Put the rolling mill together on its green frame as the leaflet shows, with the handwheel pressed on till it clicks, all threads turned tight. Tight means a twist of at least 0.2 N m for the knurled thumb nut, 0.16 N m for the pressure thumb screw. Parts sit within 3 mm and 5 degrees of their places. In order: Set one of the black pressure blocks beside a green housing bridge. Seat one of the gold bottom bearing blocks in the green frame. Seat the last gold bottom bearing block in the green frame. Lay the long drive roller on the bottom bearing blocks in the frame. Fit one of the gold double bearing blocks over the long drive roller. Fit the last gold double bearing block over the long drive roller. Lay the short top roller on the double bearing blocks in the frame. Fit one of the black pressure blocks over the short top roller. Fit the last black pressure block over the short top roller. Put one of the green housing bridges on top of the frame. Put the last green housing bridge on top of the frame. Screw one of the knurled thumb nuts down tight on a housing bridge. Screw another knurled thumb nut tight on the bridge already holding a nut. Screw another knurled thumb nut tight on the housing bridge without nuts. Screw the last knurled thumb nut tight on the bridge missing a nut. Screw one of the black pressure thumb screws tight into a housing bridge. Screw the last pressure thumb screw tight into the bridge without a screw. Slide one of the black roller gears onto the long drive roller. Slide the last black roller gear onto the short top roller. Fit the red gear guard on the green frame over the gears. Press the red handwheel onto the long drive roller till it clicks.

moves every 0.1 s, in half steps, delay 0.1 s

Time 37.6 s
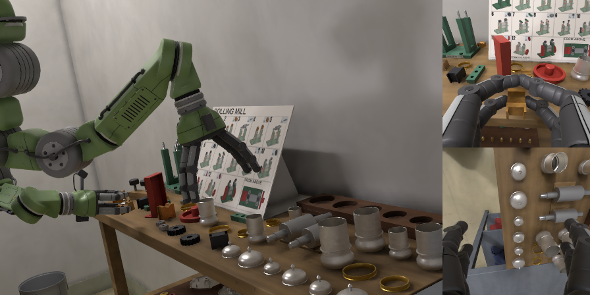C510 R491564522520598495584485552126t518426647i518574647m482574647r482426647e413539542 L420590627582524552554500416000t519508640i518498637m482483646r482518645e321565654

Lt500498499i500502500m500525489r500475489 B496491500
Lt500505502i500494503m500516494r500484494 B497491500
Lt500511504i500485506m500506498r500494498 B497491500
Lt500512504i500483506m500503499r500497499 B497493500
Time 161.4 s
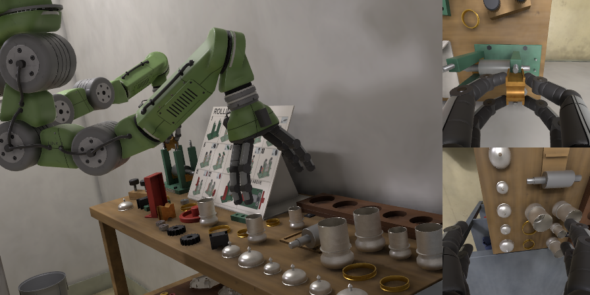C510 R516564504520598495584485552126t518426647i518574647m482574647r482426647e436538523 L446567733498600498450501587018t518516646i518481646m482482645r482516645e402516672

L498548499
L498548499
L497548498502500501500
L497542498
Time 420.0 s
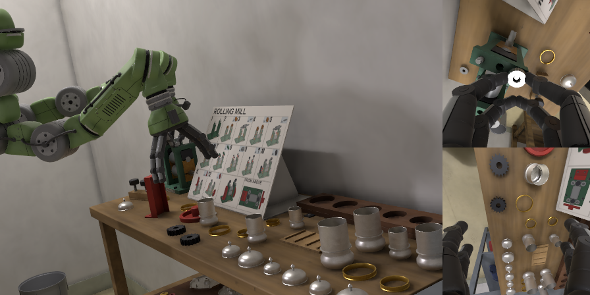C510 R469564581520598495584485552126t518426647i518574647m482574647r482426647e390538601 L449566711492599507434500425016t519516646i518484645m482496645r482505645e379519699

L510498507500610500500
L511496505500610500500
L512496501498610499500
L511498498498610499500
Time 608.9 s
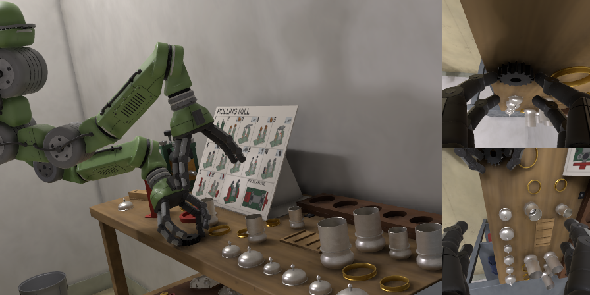C510 R485564554520598495584485552126t518426647i518574647m482574647r482426647e406539574 L466603573539574446581500559047t518531647i518468646m482469647r482531646e373558643

Lt500494500i500505500m500506500r500495500
Lt500497500i500500501m500506500r500495500
Lt500499499m500506500r500495500
Lm500506500r500495500
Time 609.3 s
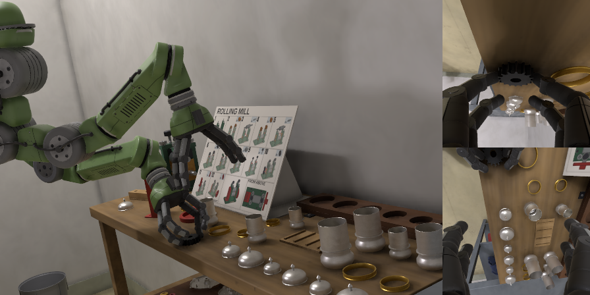C510 R485564554520598495584485552126t518426647i518574647m482574647r482426647e406539574 L466603573539574446581500559041t518527647i518471647m482476647r482526646e373558643

Li500500499m500506499r500495500
Lm500506500r500495500
Lt500499500m500505500r500495500
Lt501500500m500505500r500495500
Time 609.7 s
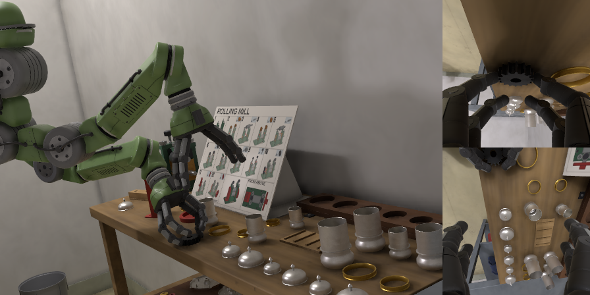C510 R485564554520598495584485552126t518426647i518574647m482574647r482426647e406539574 L466603573539574446581501559041t518528646i518471646m482483647r482520646e373558643

Li500499501m500506500r500495500
Lm500505500r500495500
Lm500505500r500495500
Lm500506500r500495500
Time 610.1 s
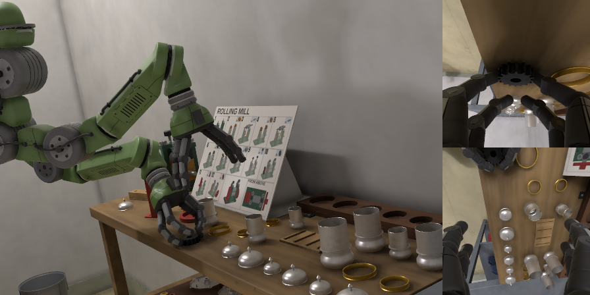C510 R485564554520598495584485552126t518426647i518574647m482574647r482426647e406539574 L466603573539574446581500559042t519528647i518470647m482489647r482514647e373558643

Lm500505500r500495500
Lr500495500
Lr500495500
Lt500497499i500505499m500505498r500496498
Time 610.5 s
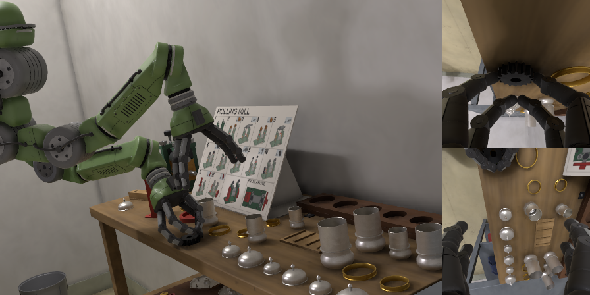C510 R485564554520598495584485552126t518426647i518574647m482574647r482426647e406539574 L466603573539574446581500559042t519528647i518470647m482494647r482509647e373558643

Lt500491498i500513497m500513493r500489494
Lt500486496i500521494m500521489r500482490
Lt500485495i500522493m500522487r500480489
Lt500485495m500522488
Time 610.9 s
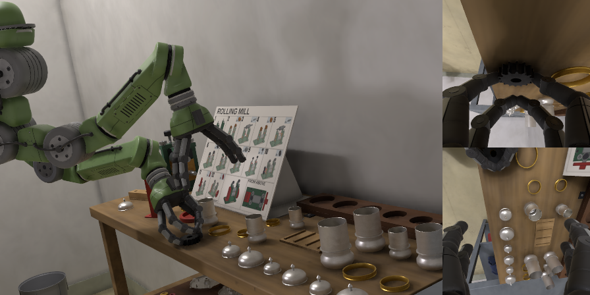C510 R485564554520598495584485552126t518426647i518574647m482574647r482426647e406539574 L466603573539574446581500559038t519526646i518473646m482496646r482507646e373558643

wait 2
L497498501
L497496501
L497488501t500487496i500518495m500518490r500483491
L497478501t500492498i500511497m500512494r500489495
L498464499t500494499i500509499m500510496r500491497
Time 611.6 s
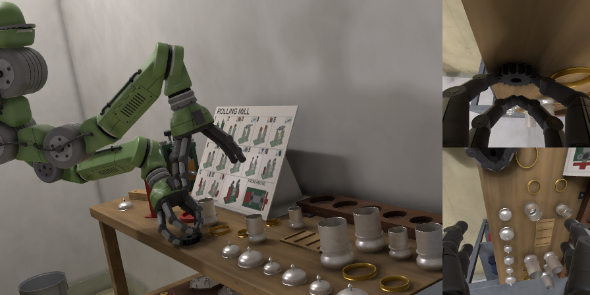C510 R485564554520598495584485552126t518426647i518574647m482574647r482426647e406539574 L466603573539575446581500559037t519526646i518473646m482497646r482507646e373558643

L498456499i500509498r500491496
L498454499t500492498i500510498m500511495r500489496
L499460502t500490497i500513496m500513493r500487494
L499476502t500489497i500515496m500515492r500485493
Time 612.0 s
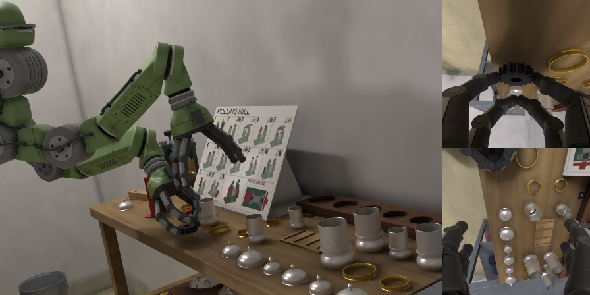C510 R485564554520598495584485552126t518426647i518574647m482574647r482426647e406539574 L466595573539574446581500559039t519527646i518472647m482496647r482508646e373557643

Lt500488496i500517495m500517490r500483491
Lt500486495i500519494m500519489r500481490
Lt500485495i500521493m500521488r500479489
hold
hold
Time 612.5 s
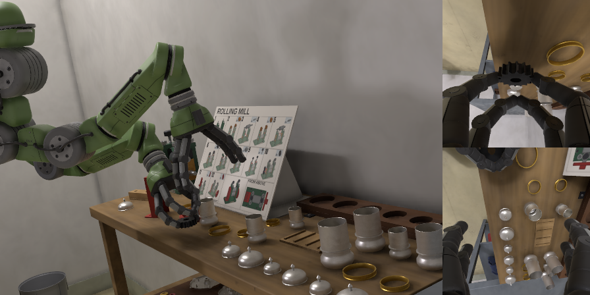C510 R485564554520598495584485552126t518426647i518574647m482574647r482426647e406539574 L466592573539574446581500559037t519526646i518473646m482497646r482507646e374556643

L496496502
hold
hold
hold
L483484515
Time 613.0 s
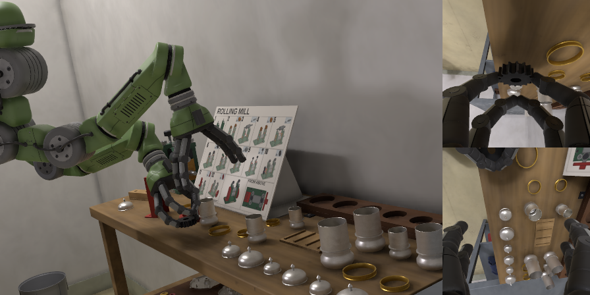C510 R485564554520598495584485552126t518426647i518574647m482574647r482426647e406539574 L466592573539574446581500559037t519526646i518473646m482497646r482507646e374556643

L467468531499498502500
L451452547498494503500
L442442557498494503500
L436436563497494505500
